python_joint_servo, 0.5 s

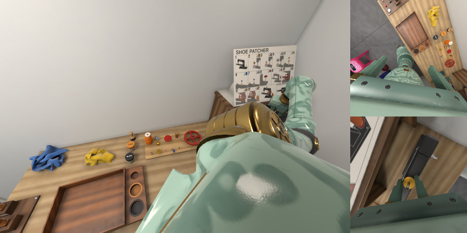R joints -45 37 104 67 80 -114 45, -147 -789 1012, 1 -27 -96, -99 10 -3, 31. L joints 139 12 -100 77 -91 125 -160, 410 38 1367, 0 0 -100, 0 -100 0, 110. Torso joints 406. Base. Head -60 42. Camera 86 -73 1450, 37 -64 -67, -87 -50 0
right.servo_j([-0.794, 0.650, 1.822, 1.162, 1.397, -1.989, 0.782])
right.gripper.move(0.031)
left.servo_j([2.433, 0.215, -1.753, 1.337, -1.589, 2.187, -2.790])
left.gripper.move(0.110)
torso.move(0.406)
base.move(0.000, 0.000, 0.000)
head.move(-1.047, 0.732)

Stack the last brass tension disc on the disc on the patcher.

right.servo_j([-0.801, 0.642, 1.829, 1.186, 1.416, -2.013, 0.803])
right.gripper.move(0.043)
left.servo_j([2.433, 0.216, -1.753, 1.338, -1.589, 2.187, -2.789])
